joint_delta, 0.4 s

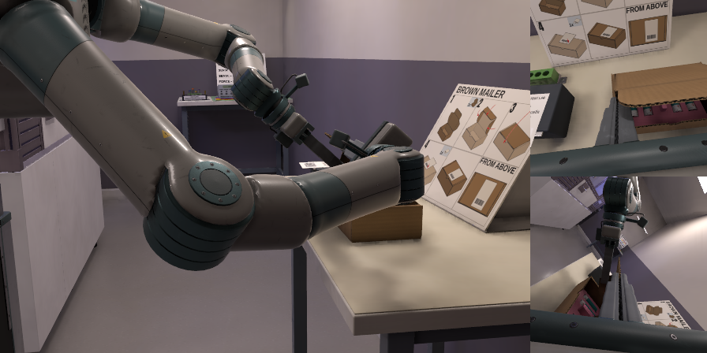R joints 41 30 -52 85 -43 54 44, 602 21 176, -6 100 0, 66 4 75, 2. L joints 76 43 -106 128 -162 83 103, 620 196 102, 73 5 -68, 7 -100 1, 2. Torso joints 827. Base. Camera 375 -1050 350, 6 98 -20, 100 -7 -2

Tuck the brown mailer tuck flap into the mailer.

R500501500501500500500498 L500499500500500500500512 B500500500
